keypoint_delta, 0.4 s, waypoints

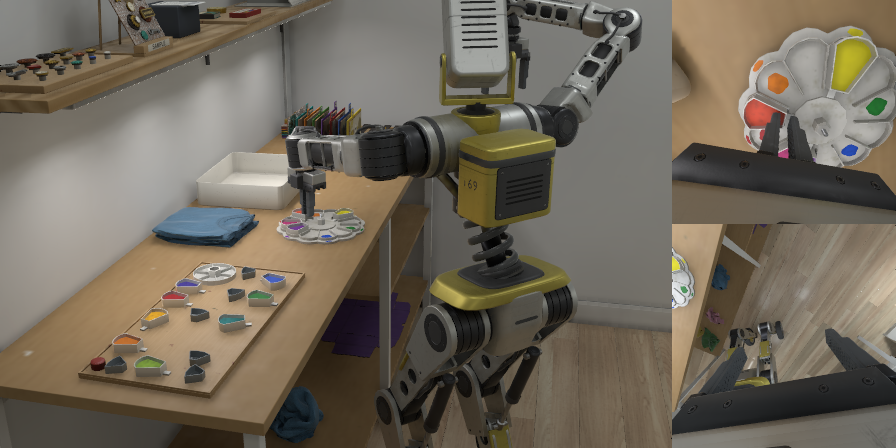R 424 434 2085, 0 100 0, 88 0 47, 110. L -95 772 2103, 0 100 0, 65 0 -76, 12. Base. Camera 1588, -1 36 93, 100 2 0

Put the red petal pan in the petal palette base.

R500500500 L482439468529500474471499529 B500500500
